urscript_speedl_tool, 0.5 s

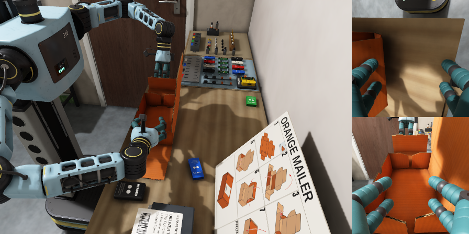R -86 542 583, 12 26 96, 99 0 -12, 49, tips 18 -33 131, 19 33 131, -19 35 131, -19 -33 131. L -65 569 910, -8 93 -37, 9 37 92, 86, tips 19 51 131, 19 -52 132, -19 -51 131, -19 53 132. Base. Camera 634, 0 66 75, 100 0 0

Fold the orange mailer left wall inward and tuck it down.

speedl(in_tool([0.001, -0.001, 0.000, 0.00, 0.00, 0.00]), a=5) # right
rq_move(142) # right
set_thumb([0.000, 0.000, 0.000]) # right
set_index([0.000, 0.000, 0.000]) # right
set_middle([0.000, -0.006, 0.000]) # right
set_ring([0.000, 0.000, 0.000]) # right
speedl(in_tool([0.000, -0.066, 0.022, 0.32, 0.00, 0.00]), a=5) # left
rq_move(85) # left
set_thumb([0.000, -0.012, -0.006]) # left
set_index([0.000, 0.009, -0.002]) # left
set_middle([0.000, 0.011, -0.002]) # left
set_ring([0.000, -0.010, -0.002]) # left
set_base([0.000, 0.000, 0.000])
